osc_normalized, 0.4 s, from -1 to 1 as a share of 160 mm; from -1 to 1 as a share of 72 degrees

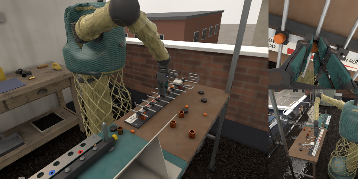R 545 -62 101, 0 0 -100, -18 -98 0, 13. Base. Camera 888 -1019 616, -46 77 -44, 87 49 -5

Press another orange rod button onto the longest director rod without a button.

[-0.001, -0.004, 0.006, 0.000, 0.000, 0.000, 0.87, 0.000, 0.000, 0.000]
